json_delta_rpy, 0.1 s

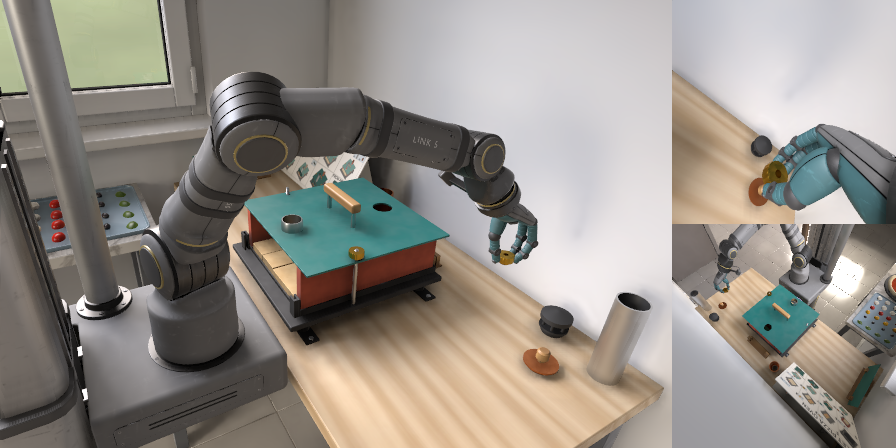R 537 -179 200, 0 0 -100, 97 -22 0, 20, tips 13 22 105, 19 55 105, 4 53 105. Base. Camera -42 -590 601, 45 75 -48, 87 -50 4

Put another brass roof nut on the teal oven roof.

{"arm": {"position": {"x": -8.3, "y": 21.8, "z": 3.4}, "rotation": {"roll": -0.1, "pitch": 0.1, "yaw": 2.1}, "grip": 0.06}}
